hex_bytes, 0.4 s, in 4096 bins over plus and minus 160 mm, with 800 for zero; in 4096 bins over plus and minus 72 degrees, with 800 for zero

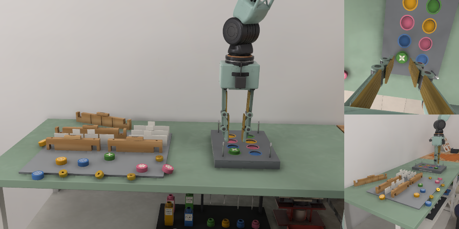R 212 431 1204, 0 100 0, 100 0 -5, 44. Base. Camera 530, 0 29 96, 100 0 0

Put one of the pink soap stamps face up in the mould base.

74A5FE675804805800B1C800800800
